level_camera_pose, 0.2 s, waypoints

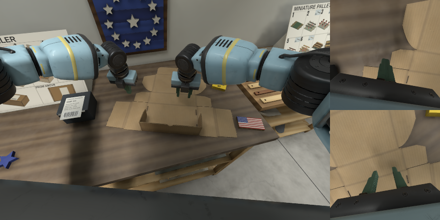R 87 456 439, 4 98 17, 99 -1 -17, 40. L -173 462 469, 3 98 17, 99 0 -16, 0. Base. Head 4 53. Camera 511, 0 80 61, 100 0 0
R522614360504598517599499483040 L457616367503598517599500484000 B500500500 E500500

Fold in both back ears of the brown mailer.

R523618360503598517599499487040 L457619367502598517599500488000 E501500
